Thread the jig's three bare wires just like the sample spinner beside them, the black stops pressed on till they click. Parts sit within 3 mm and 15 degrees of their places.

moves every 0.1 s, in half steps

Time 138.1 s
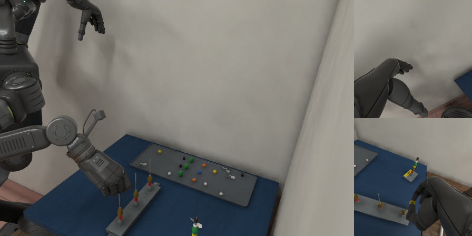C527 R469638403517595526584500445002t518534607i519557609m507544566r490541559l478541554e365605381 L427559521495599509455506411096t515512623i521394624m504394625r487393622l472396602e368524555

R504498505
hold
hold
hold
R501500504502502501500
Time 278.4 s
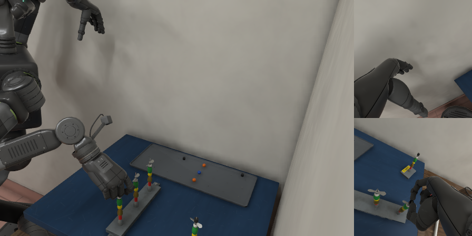C527 R469642402511598515583499444000t517535605i522555607m506544563r490541557l478541551e372613381 L427559521495599509455506411096t515512623i521394624m504394625r487393622l472396602e369524555

hold
Rr499501499
hold
R499510504t501505498i501494497r500501500
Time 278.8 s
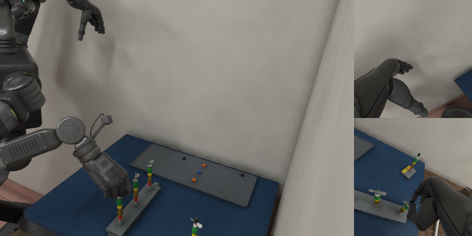C527 R469642403511598515583499444000t517535605i519556607m506545563r490542556l478542551e372613381 L427559521495599509455506411096t515512623i521394624m504394625r487393622l472396602e369524554

R499504504t499500500i500499500r501499500
R501502504t499499500i500501500
R501506504t500498500i500502500
R499508502t500497501i500503500
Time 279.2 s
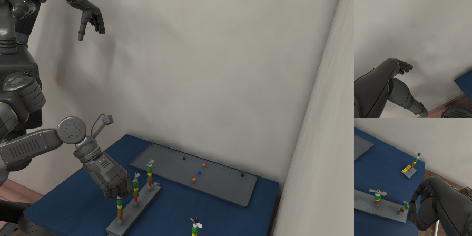C527 R469642403510598515583500444001t517535605i519556607m506545563r491541556l478542551e372613381 L428559521495599509455506411096t515512623i521394624m504394625r487393622l472396602e368524555

Rt500496501i500503500
Rt500496500i500503500
Rt500499500i499504500m500499505r500498502l500500502
Rm500498507r499499506l500499503
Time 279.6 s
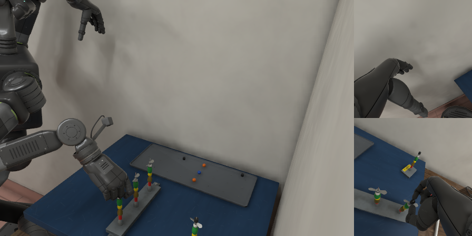C527 R469644403510598515583500444007t517530605i519561607m506544563r491541557l478542551e372613381 L427559521495599509455506411096t515512623i521394624m504394625r487393622l472396602e368524555

Rt501502501i500497500m500499511r499499510l501497508
Rt501504501i500496501
Ri500496501
R501498504t500504500i500495500
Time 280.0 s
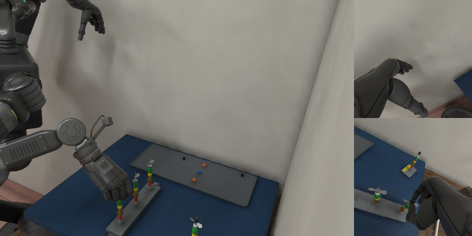C527 R469644403510598515583500444002t518534606i518559608m506543574r490540566l479539559e372613381 L427559521495599509455506411096t515512623i521394624m504394625r487393622l472396602e368524555

Rt500503500i501495500
Rt500498500i501497500
Rt500500499i500498498m500500499r500501499
Rt500502498i500497497m500500497r500500497l500500498
Rl501500497
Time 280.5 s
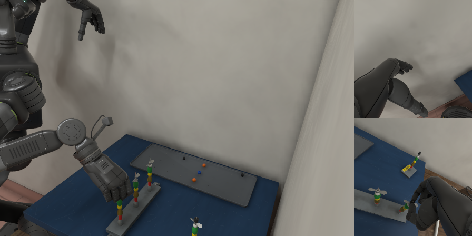C527 R469644403510598515583500444001t517534606i519556608m506543573r490540565l479539559e372613381 L427559521495599509455506411096t515512623i521394624m504394625r487393622l472396602e368524555

Ri501496498m500500497r500500497
Rm500500497r500500497l501501497
Rm500500497r500500497
R501496504t500502499m500500497r500500497l500500498
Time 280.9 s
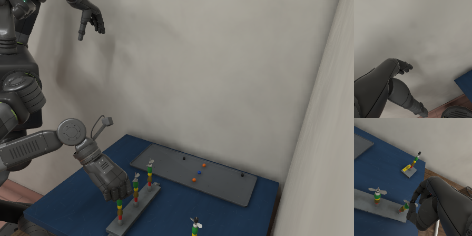C527 R469644403510598515583500444000t517535606i519556608m506543569r490540562l479540555e372613381 L427559521495599509455506411096t515512623i521394624m504394625r487393622l472396602e368524555

R501492504m500500497l500501498
R501490504
R501490504m500501498r500501499
hold
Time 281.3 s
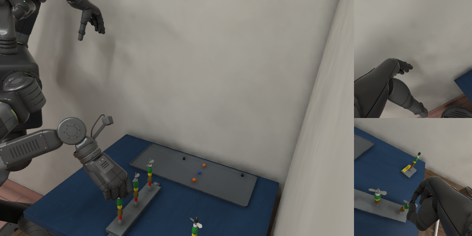C527 R469643403510598515583500444000t517535606i519556608m507544566r490540560l479540553e372612381 L427559521495599509455506411096t515512623i521394624m504394625r487393622l472396602e368524555

hold
Rt501503499i501496498r500501499
hold
Rt500501500i500498499
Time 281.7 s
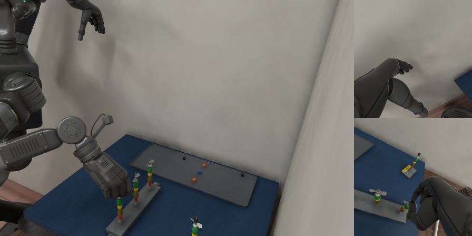C527 R469642403510598515583500444000t518535606i519556608m506544565r490541559l479541553e372612381 L427559521495599509455506411096t515512623i521394624m504394625r487393622l472396602e368524555

R501500504t499500500i499500500r500499500
Rt500499500i500501500
Rt500498500i500502500
R501498502t500497500i500502500
R501494502t500496500i500503500
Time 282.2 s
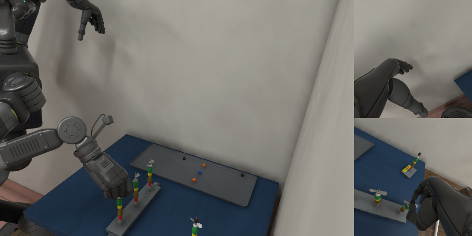C527 R469643403510598515583500444003t517533606i519558608m507544565r490540559l479541553e372612381 L427559521495599509455506411096t515512623i521394624m504394625r487393622l472396602e368524555

R501486502t500492501i499509500m500499503r500500502l500499502
R501476504t500495501m500499505r500500504l500499504e506502498
R505464509500498500500m500500506r500499504e515500495
R509452516500496500500m500500505r500500502l500499504e525494493
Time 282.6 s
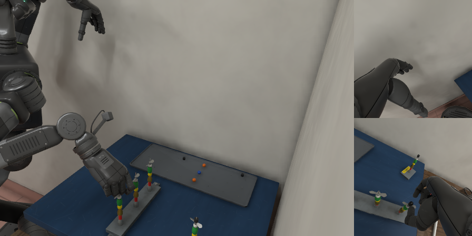C527 R469640403510598515583500444013t517527606i518566608m507543569r490540562l479539556e374612380 L427559521495599509455506411096t515512623i521394624m504394625r487393622l472396602e368524555

R519458536500492500500m500500504r500500502l500500502e541488490
R536474565500486500500r500500502l500500502e564482490
R549490590500480500500e583480490
R556496600498476501500r500500502e594478493
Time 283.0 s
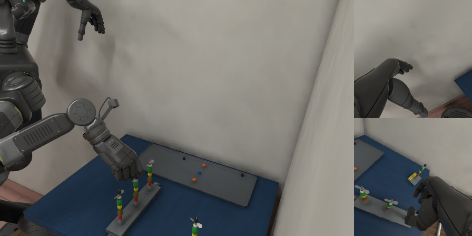C527 R475633414509598516587500452013t517527607i518567608m507543574r491540565l478539559e385609378 L427559521495599509455506411096t515512623i521394624m504394625r487393622l472396602e368524555

R558498604498476501500e602478499
R558498604500476500500e602476508
R558498604500476500500e604474513
R557500602500476500500e599472519
